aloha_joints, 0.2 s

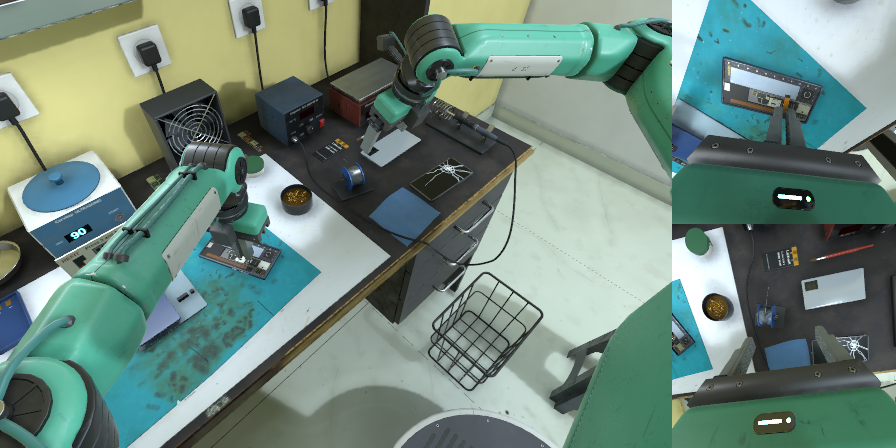R joints 91 61 -83 113 -104 87 -120, 597 -321 153, 35 -5 -94, -14 -99 0, 90. L joints 94 11 -104 72 98 -79 -6, 673 4 43, 0 0 -100, -91 -42 0, 7. Torso joints 489. Base. Camera 271 200 621, 42 -48 -77, -76 -65 -2
[1.646, 0.195, -1.812, 1.250, 1.715, -1.374, -0.109, 0.06, 1.587, 1.063, -1.442, 1.978, -1.821, 1.516, -2.097, 0.81, 0.489, 0.000, 0.000, 0.000]

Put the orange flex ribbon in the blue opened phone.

[1.640, 0.188, -1.802, 1.245, 1.708, -1.382, -0.204, 0.06, 1.587, 1.063, -1.442, 1.978, -1.820, 1.516, -2.097, 0.81, 0.489, 0.000, 0.000, 0.000]
